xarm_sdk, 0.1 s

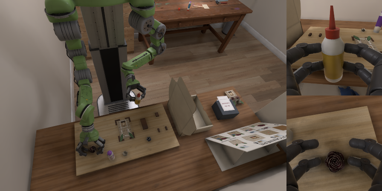R 618 -210 37, 59 -9 -81, -15 -99 0, 48, tips 18 -32 131, 18 32 131, -18 32 131, -18 -32 130. L 378 108 95, 98 6 -17, 6 -100 0, 31, tips 19 21 131, 18 -26 130, -18 -25 131, -18 23 131. Base. Camera 879 -49 899, -53 20 -82, 28 96 6
right.set_servo_cartesian([618.3, -210.4, 37.2, 180.0, -36.4, -8.6])
right.set_gripper_position(324)
right.move_thumb(18.4, -32.1, 130.6)
right.move_index(18.4, 31.9, 130.7)
right.move_middle(-18.4, 31.5, 130.8)
right.move_ring(-18.4, -32.2, 130.5)
left.set_servo_cartesian([378.4, 108.5, 94.6, 179.8, -80.0, 3.4])
left.set_gripper_position(210)
left.move_thumb(18.6, 20.9, 131.5)
left.move_index(18.4, -26.3, 130.0)
left.move_middle(-18.4, -24.6, 130.6)
left.move_ring(-18.4, 22.5, 130.9)
base.move(0.0, 0.0, 0.0)

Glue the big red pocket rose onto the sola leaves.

right.set_servo_cartesian([617.0, -210.0, 38.5, 180.0, -36.4, -8.6])
right.set_gripper_position(322)
right.move_thumb(18.4, -32.2, 130.5)
right.move_index(18.4, 31.2, 130.6)
right.move_middle(-18.4, 32.4, 131.0)
right.move_ring(-18.4, -32.3, 130.4)
left.set_servo_cartesian([378.5, 108.4, 94.7, 179.9, -80.0, 3.3])
left.set_gripper_position(113)
left.move_thumb(18.4, 10.2, 126.2)
left.move_index(19.4, -13.4, 124.3)
left.move_middle(-17.4, -13.6, 126.6)
left.move_ring(-17.4, 14.5, 127.9)
base.move(0.0, -0.1, 0.0)
